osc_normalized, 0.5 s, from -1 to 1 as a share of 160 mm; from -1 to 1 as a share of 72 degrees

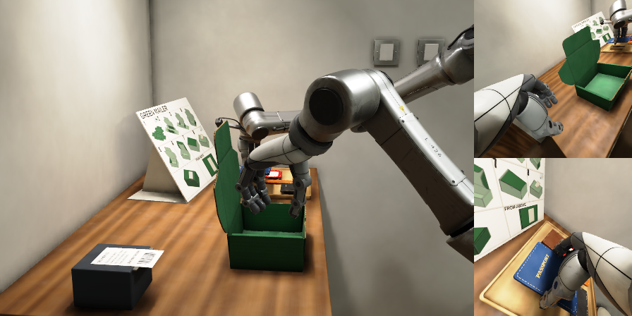R 709 -457 74, 0 -2 -100, 1 -100 2, 94, tips 10 -4 134, 25 105 136, 6 106 135, -11 105 131. L 574 303 203, -3 -27 -96, -91 41 -9, 40, tips 14 -22 134, 25 -79 135, 7 -79 135, -11 -79 131. Base. Camera 538 1118 463, 12 -97 -22, -99 -13 -1

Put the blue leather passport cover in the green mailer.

[-0.003, 0.000, 0.050, 0.000, 0.000, 0.000, -0.53, 0.000, 0.000, 0.000, 0.000, 0.000, 0.000, 0.000, 0.000, 0.000, -0.001, -0.003, 0.007, 0.000, 0.000, 0.000, 0.000, 0.000, 0.000, 0.22, 0.000, 0.000, 0.000, 0.000, 0.000, 0.000, 0.000, 0.000, 0.000, 0.000, 0.000, 0.000, 0.000, 0.000, 0.000]
